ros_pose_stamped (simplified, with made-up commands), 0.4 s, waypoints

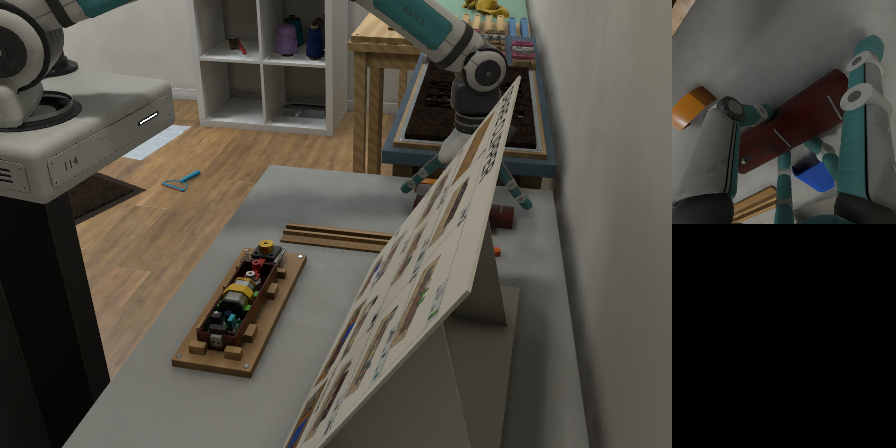R 650 326 819, -1 0 -100, 8 -100 0, 54, tips 0 -35 146, 105 -34 136, 20 28 146, -20 28 146, -107 -35 134. Base. Camera 788 -694 1364, -30 82 -50, 94 34 0
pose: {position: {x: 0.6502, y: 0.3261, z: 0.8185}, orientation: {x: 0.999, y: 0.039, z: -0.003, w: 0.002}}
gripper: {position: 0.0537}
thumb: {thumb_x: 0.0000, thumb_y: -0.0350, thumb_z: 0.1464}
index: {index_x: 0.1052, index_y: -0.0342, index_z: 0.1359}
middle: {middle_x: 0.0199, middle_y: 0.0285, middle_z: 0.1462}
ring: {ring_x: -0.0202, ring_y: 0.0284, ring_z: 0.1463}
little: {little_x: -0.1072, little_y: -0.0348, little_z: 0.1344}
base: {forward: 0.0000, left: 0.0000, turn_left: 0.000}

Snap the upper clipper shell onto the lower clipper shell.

pose: {position: {x: 0.6058, y: 0.2834, z: 0.8490}, orientation: {x: 0.992, y: 0.129, z: 0.001, w: 0.001}}
gripper: {position: 0.0387}
thumb: {thumb_x: 0.0000, thumb_y: -0.0240, thumb_z: 0.1427}
index: {index_x: 0.1000, index_y: -0.0321, index_z: 0.1395}
middle: {middle_x: 0.0157, middle_y: 0.0209, middle_z: 0.1434}
ring: {ring_x: -0.0157, ring_y: 0.0198, ring_z: 0.1438}
little: {little_x: -0.1003, little_y: -0.0322, little_z: 0.1399}
